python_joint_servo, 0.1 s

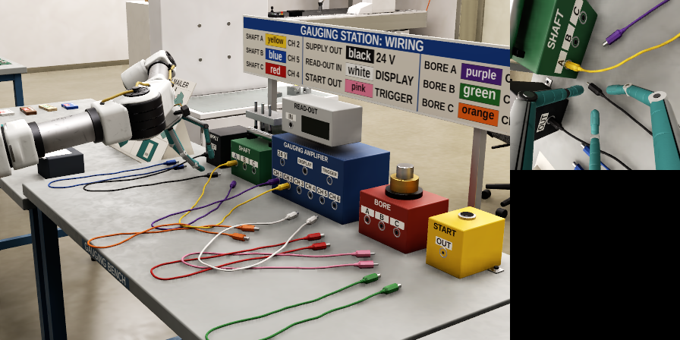R joints 111 4 -85 75 -117 87 72, 728 145 899, 57 -2 -82, -82 3 -57, 43, tips 0 -28 200, 24 14 200, -24 14 199. Torso joints 185. Base. Camera 98 -1699 1447, 38 88 -28, 92 -39 -1
arm.servo_j([1.934, 0.066, -1.478, 1.306, -2.045, 1.520, 1.263])
arm.gripper.move(0.043)
arm.move_thumb(0.000, -0.028, 0.200)
arm.move_index(0.024, 0.014, 0.200)
arm.move_middle(-0.024, 0.014, 0.199)
torso.move(0.185)
base.move(0.000, 0.000, 0.000)

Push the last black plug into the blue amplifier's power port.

arm.servo_j([1.929, 0.058, -1.482, 1.276, -2.050, 1.511, 1.247])
arm.gripper.move(0.028)
arm.move_thumb(0.000, -0.020, 0.200)
arm.move_index(0.019, 0.011, 0.200)
arm.move_middle(-0.017, 0.010, 0.199)
